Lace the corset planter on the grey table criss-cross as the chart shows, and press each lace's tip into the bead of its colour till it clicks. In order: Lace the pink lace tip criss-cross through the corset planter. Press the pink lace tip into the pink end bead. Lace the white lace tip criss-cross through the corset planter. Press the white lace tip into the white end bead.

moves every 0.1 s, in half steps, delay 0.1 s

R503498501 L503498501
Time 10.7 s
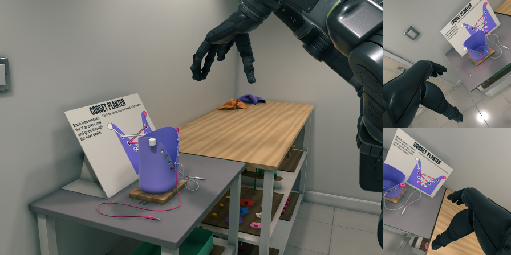C514 R539517560500600500413500550096t515488623i521606624m504606625r487607622l472604602e619506586 L520520448500600500587500450096t515512623i521394624m504394625r487393622l472396602e570505371

Lm500502500
Li498500500m500519499r500511501l500502501
Li496500500m500544485r500542494l502524507
Li495500500m501555462r502563467l506554496
Lm502540457r503550448l507560468
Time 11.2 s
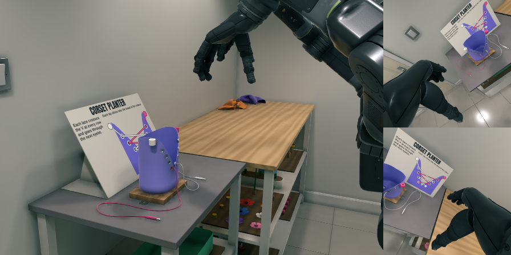C514 R539517560500600500413500550096t515488623i521606624m504606625r487607622l472604602e619506586 L520520448500600500587500450085t515512623i518395624m504429617r487424620l473412608e570505371

Li498500500m502517470l505538455
Ll501511465
Lm500501494l500500486
Lm500500495r500500498l500498495
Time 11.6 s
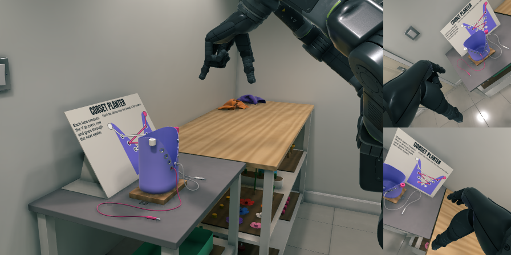C514 R539517560500600500413500550096t515488623i521606624m504606625r487607622l472604602e619506586 L520520448500600500587500450072t515512623i515395624m506457579r490461571l478462564e570505371

Rm500498500 Lr500499496l501499497
Ri498500500m500481499r500489501l500498501 Lr500499496
Ri496500500m500456485r500458494l502476507 Lr500500498l500500499
Ri495500500m502445462r502437467l506446496 Lr500500499
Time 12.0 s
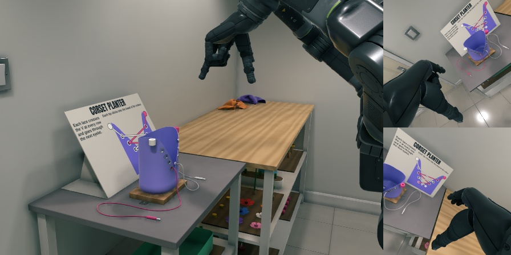C514 R539517560500600500413500550096t515488623i520606624m504593625r487599622l472602603e619506586 L520520448500600500587500450072t515512623i515394624m506457574r490460567l479461560e570505371

Rm502460457r503450448l507440468
Ri498500500m502483470l505462455
Rl501489465
Rm500499494l500500486
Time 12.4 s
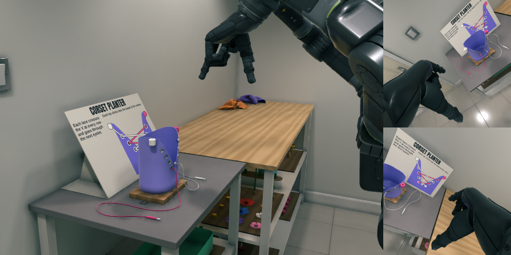C514 R539517560500600500413500550071t515488623i516605624m506544580r490539572l479537570e619506586 L520520448500600500587500450072t515512623i515394624m506457574r490460566l479461560e570505371

Ri500499500m500500495r500501495l500501494
R501498504t500506501i500494501 L501496504t500494502i500505502
R499498504t500511501i500489501 L499496504t500489502i500511502
Rt500512501i500486498 L499498504t500489501i500511501
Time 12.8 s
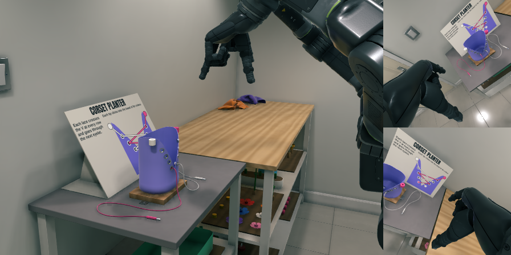C514 R539517561500600500413500550065t515491624i516601625m506543574r490540567l478539560e619506586 L520520448500600500587500450067t515509624i515398625m506457574r490460566l479461560e570505371

R501500502t500511499i500486492 Lt500490499i500512496
Rt500511493i500487485 Lt500492495i500510491
Rt500513485i500489486 Lt500490490i500512484
R503498501t501510484i501490491 Lt501488483i501511486
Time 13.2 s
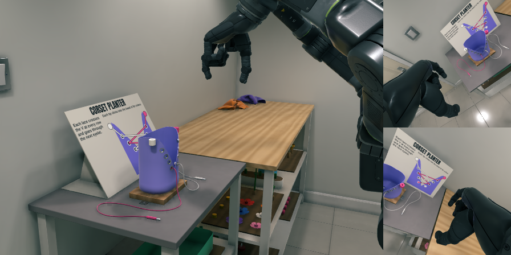C514 R538517561500600500413500550039t515508621i516580613m506543574r490540566l478539560e619506586 L519520448500600500587500450044t515495622i516415619m506457574r490460566l479461560e570505371

Rt501509489i502490497 Lt501490486i501510491
Rt501511495i501490499 Lt500489492i501510498
R503496503t501510499i501489500 L503496503t500490498i501511500
R506496504t501510500i500495500 L505494502t501488499i501505500
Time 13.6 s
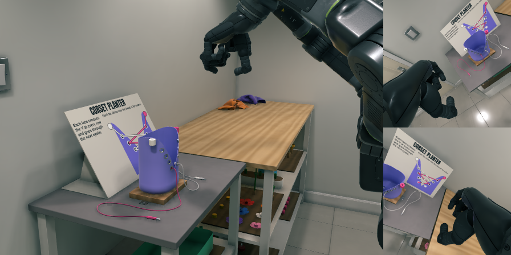C514 R538517561500600500413500550019t517521607i517568608m506543574r490540566l478539560e618506586 L520520448500600500587500450023t516481607i517429608m506457574r490460566l479461560e570505371

Rt501507500i501496500 Li501505500
Ri500498500
Rt499495499i500497499 Lt499506500i500503499l500500499
Rt499498498i500495498m500500498r500500497l501501498 Lt500503499i501505498m500500497r500500497l500500498
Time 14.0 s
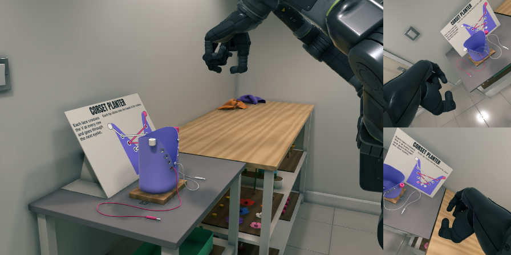C514 R539517561500600500413500550008t518530607i518563608m506543574r490540566l478539560e619506586 L520519449500600500587500450010t517471606i518436608m506457574r490460566l479461560e570505371

Rt500502500i500499500m500501500r500500499l500501500 Lt500499500i500501500m500499500r499500500l501500500
R503498501t501503501i500501501m500500501r500500501 Lm500500501r500500501
R504486501t501504501l500500501e501492497 L504486501t500496501l500500501e510484499
R506468500501500502500t500501499i500499499r499500500e502476495 L506468500501500502500t500499499i500501499m500501500r500500499e521458499
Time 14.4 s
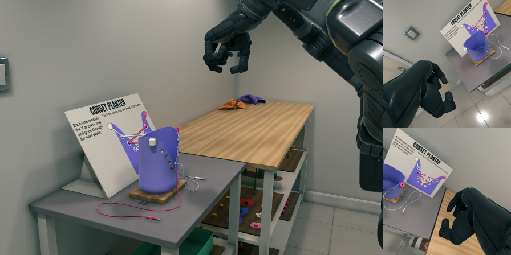C514 R538517561500600500413500550008t517530606i518561608m506544574r490540565l478539559e619506586 L520519448500600500587500450010t517472606i518437608m506456574r490460566l479461559e570505371

R508450499t500502500i500500499r499500500e504462492 L506450500t500499500i499499500m500500501r499500500e527438499
R506448500r500500499e503456490 L506448500m500499500r499500500e523434500
R503456501r501500500e501458491 L503454501i500499501m500499500r500500501e516438503
R497472503i500500501e500468494 L499468503e509450501
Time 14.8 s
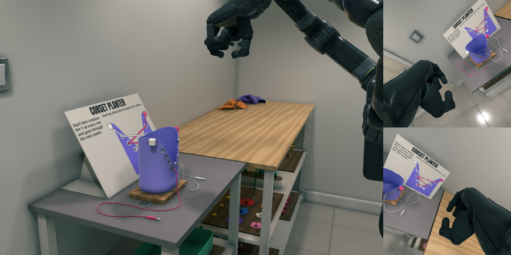C514 R539507561499600500413499550006t518532607i518562607m506543574r490540566l479539560e619499585 L521510448499600500587501450009t517470606i518436608m506456574r489460566l478461560e575494371

R495488504499500498500 L496486506499500498500e505470502
R497500503
hold
hold
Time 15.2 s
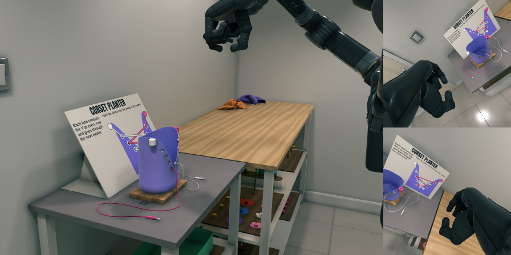C514 R538505561501600500413501550005t518532607i518562608m506543574r491540566l479539560e619495584 L520508449501600500587500450009t517470606i518436608m506456574r490460566l478461560e576487372

L504496501
hold
B503502501
B512509506
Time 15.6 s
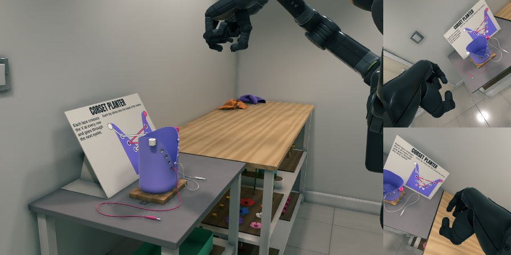C514 R538505561500600500413500550005t518532607i518562608m506543574r491540566l479539560e619495584 L520508448500600500587500450009t517470606i518436608m506456574r490460566l478461560e576487372

B524518512
B536527517
B543533520
B546535521
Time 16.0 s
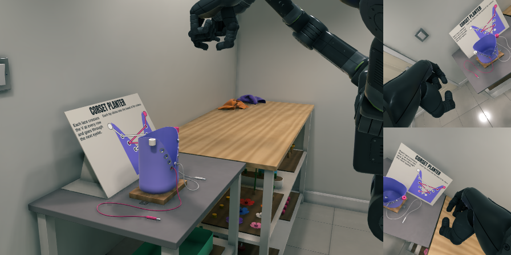C514 R523505556500600500412500547005t518532607i518562608m506543574r491540566l479539560e605495582 L508507443500600500589500454009t517470606i518436608m506456574r490460566l478461560e568487369

B545535521
B540530519
B531523515
R515494505 B519514509
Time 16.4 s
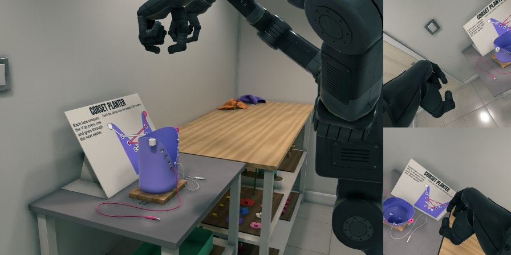C514 R496505546501600500409501542005t518532607i518562608m506543574r491540566l479539560e576495576 L487508432501600500591499458009t517470606i518436608m506456574r490460566l478461560e552487361

hold
hold
hold
hold
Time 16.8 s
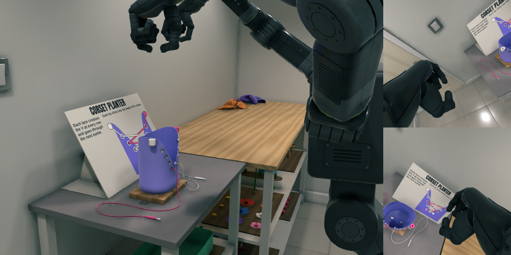C514 R491504544500600500409500540005t518532607i518562608m506543574r491540566l479539560e569495575 L485507430500600500592500460009t517470606i518436608m506456574r490460566l478461560e548487359

hold
hold
hold
hold
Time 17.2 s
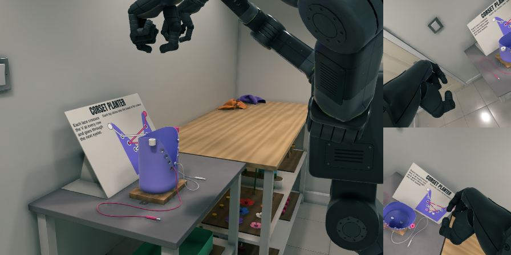C514 R490505543501600500409500540005t518532607i518562608m506543574r491540566l479539560e568495574 L483508429500600500592500460009t517470606i518436608m506456574r490460566l478461560e548487359

hold
R504498501
R501500497
R498506494496500499500 L500500500
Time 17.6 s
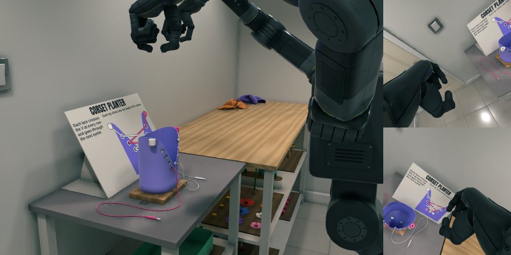C514 R490505543500600500409500540005t518532607i518562608m506543574r491540566l479539560e568495575 L484507429500600500592500460009t517470606i518436608m506456574r490460566l478461560e548487359

R499510492492500496500
R500514487488502496500e500502500
R500518483486502497500e503500501
R501524478482502496500e501502504
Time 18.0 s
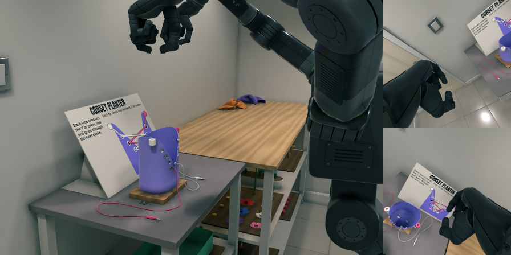C514 R490507540502600494409505541005t518532607i518562608m506543574r491540566l479539560e567496574 L483508429500600500592500460009t517470606i518436608m506456574r490460566l478461560e548487359

R502528470476502494500e499506504
R502532465473504490500e496506501
R501534461471506489500e496508501
R502536457466508487500e496506501
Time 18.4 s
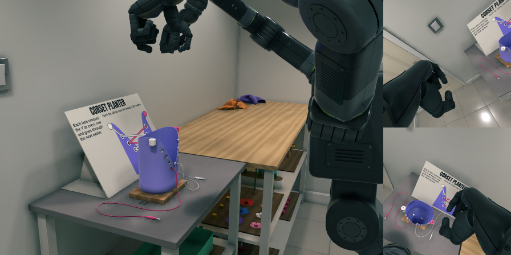C514 R490514533507597478410516541005t518532607i518562608m506543574r491540566l479539560e568496575 L484508429500600500592500460009t517470606i518436608m506456574r490460566l478461560e548487359

R506536451462512484500e494510502
R508536450459514481500e495512504
R508538446456516478500e495512504
R510534445453520474500e495512504
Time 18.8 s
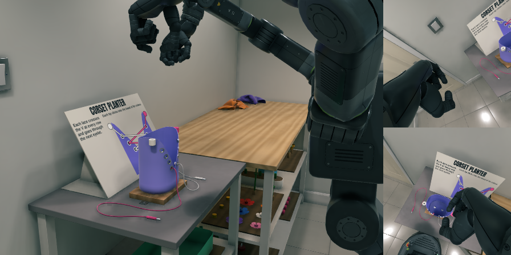C514 R491521522516586452417538541005t518532607i518562608m506543574r491540566l479539560e566498575 L484508429500600500592500460009t517470606i518436608m506456574r490460566l478461560e548487359

R511532443449524469500e495514504
R511528443447528466500e495514504
R508522444446532462500e496516506
R506518447446536456500e496516506
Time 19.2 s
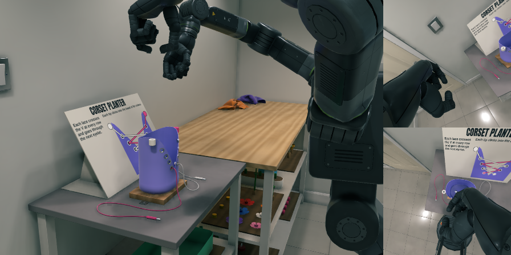C514 R493526510521564426433565537005t518532607i518562608m506543574r491540566l479539560e566501576 L483508429500600500592500460009t517470606i518436608m506456574r490460566l478461560e548488359

R503514450444540450500e493516505
R496512455444544446500e495516504
R490508461444548439500e495516504
R483508470444550433500e493520505
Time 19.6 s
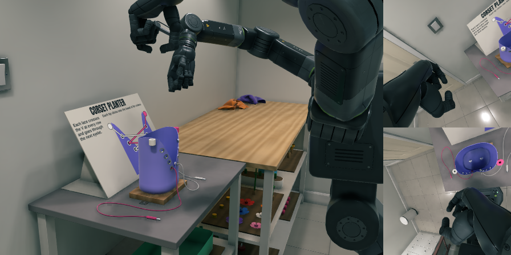C514 R492528497508519402475595516005t518532607i518562608m506543574r491540566l479539560e564504577 L484508429500600500592500460009t517470606i518436608m506456574r490460566l478461560e548487359

R476508479444552427500e493520505
R467514491445554422500e496520506
R460518501445556418500e496520506
R453528512445558411500e496524508
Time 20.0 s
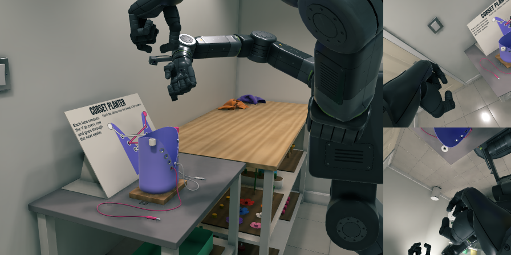C514 R485529493471485405527594478005t518532607i518562608m506543574r491540566l479539560e563508578 L484508429500600500592500460009t517470606i518436608m506456574r490460566l478461560e548487359

R449538523446560407500e496524508
R446550532444560403500e498522507
R443562544443562399500e498520505
R437572550442568397500e494520502
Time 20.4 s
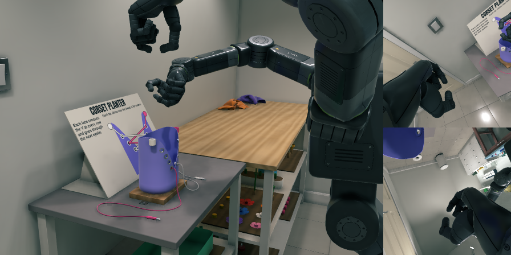C514 R473537497431486429555554436005t518532607i518562608m506543574r491540566l479539560e562512579 L484508429500600500592500460009t517470606i518436608m506456574r490460566l478461560e548487359

R428570549447574406500e487516494
R422552536461574427500e482510485
R423524521480568450500e474504475
R431500510493560469500
